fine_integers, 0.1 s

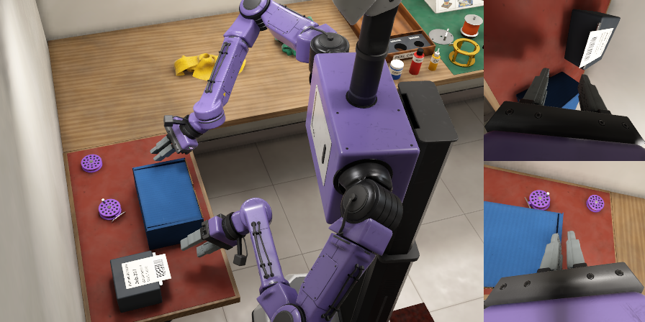R 545 -235 132, 73 7 -68, 37 -87 31, 14. L 452 64 94, 76 -2 -65, 65 11 75, 52. Base. Camera 428 930 1429, -7 -65 -75, -100 8 3
54462,-23467,13229,26671,7255,11809,1378,45180,6407,9357,16073,17705,7185,5151,0,0,0

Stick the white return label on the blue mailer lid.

55200,-22578,13562,27013,8968,9582,1378,46128,8044,9151,14834,16764,9191,3127,-9,0,0
